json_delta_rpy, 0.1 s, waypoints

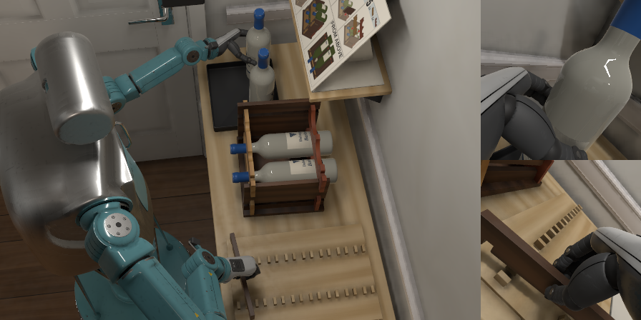R 311 -296 74, 2 -1 -100, 99 -14 2, 7, tips 15 36 124, 24 58 125, 6 58 125. L 610 326 156, 72 -56 -41, -62 -79 0, 68, tips 13 -6 125, 19 -89 125, 3 -89 125. Base. Camera 130 -742 1671, 17 43 -89, 93 -37 0

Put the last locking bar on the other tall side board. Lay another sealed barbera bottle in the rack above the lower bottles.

{"right": {"position": {"x": 25.8, "y": 25.3, "z": 54.5}, "rotation": {"roll": -0.6, "pitch": 0.0, "yaw": 23.8}, "grip": 0.00, "thumb": {"thumb_x": 1.8, "thumb_y": 12.9, "thumb_z": -4.4}, "index": {"index_x": -1.3, "index_y": -6.5, "index_z": -2.1}, "middle": {"middle_x": 0.1, "middle_y": -4.7, "middle_z": -2.0}}, "left": {"position": {"x": -1.2, "y": 0.2, "z": 3.0}, "rotation": {"roll": 0.6, "pitch": -0.4, "yaw": -0.4}, "grip": 0.56, "thumb": {"thumb_x": 6.1, "thumb_y": -36.4, "thumb_z": -6.3}, "index": {"index_x": 0.6, "index_y": 24.0, "index_z": -2.0}, "middle": {"middle_x": 1.3, "middle_y": 14.0, "middle_z": -2.0}}, "base": {"forward": -0.1, "left": -0.3, "turn_left": 0.0}}
